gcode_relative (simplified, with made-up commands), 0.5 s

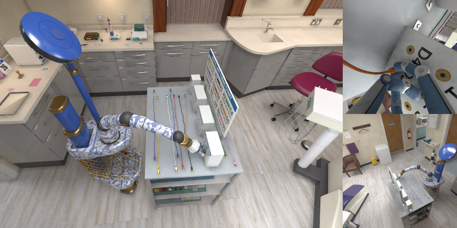R 762 -272 951, 72 -8 -69, 68 -7 73, 21, tips 0 29 102, 8 -10 141, -13 -6 143. Base. Camera 485 -796 1968, 6 65 -75, 100 -8 2

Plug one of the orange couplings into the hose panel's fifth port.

G91 G1 X-21.8 Y-1.6 Z-1.1 A0.0 B0.0 C0.0 S13.7
M100 (base) 0.4 -0.1 0.0
